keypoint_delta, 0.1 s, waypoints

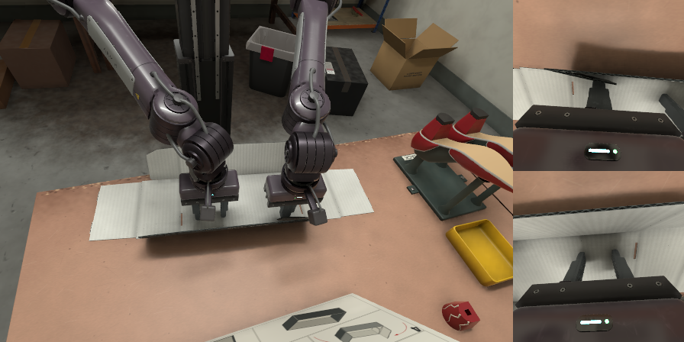R -44 545 317, 0 100 0, -98 0 -18, 45. L 122 531 319, 0 100 4, -99 1 -17, 0. Base. Camera 559, 8 77 63, 99 -11 0

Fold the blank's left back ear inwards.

R499508501500500500500501499 L501500499500500503500500503 B500500500
